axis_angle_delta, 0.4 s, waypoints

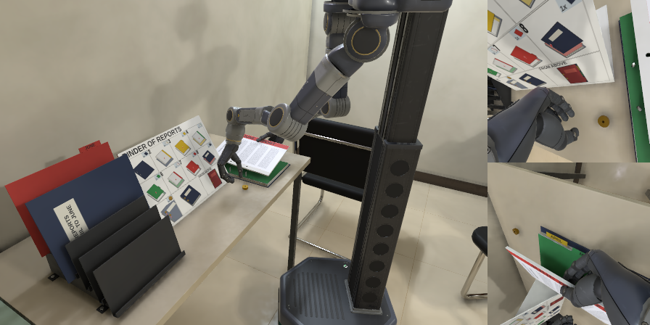R 373 -317 93, 78 62 8, 19 -12 -97, 1, tips 15 38 124, 22 55 125, 4 54 125, -13 52 122, -27 53 108. L 443 -17 78, -46 14 -88, -88 -22 42, 20, tips 15 -29 124, 21 -64 126, 4 -64 125, -12 -65 122, -28 -67 109. Base. Camera 296 1112 739, 9 -88 -47, -100 -10 -1

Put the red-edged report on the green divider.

right position: 0.3 1.6 -1.4; rotation: 0.76 0.64 -0.11 3.7; gripper: 0.0; thumb: 0.3 2.2 -0.9; index: -0.2 -0.8 -0.3; middle: 0.0 -0.3 -0.1; ring: 0.0 -0.4 -0.1
left position: 0.0 0.0 0.0; rotation: -0.91 -0.42 -0.04 0.1; gripper: 1.9; thumb: 0.0 0.0 0.0; index: 0.0 0.0 0.0; middle: 0.0 0.0 0.0; little: 0.0 0.0 0.0
base: 0.0 0.0 0.0
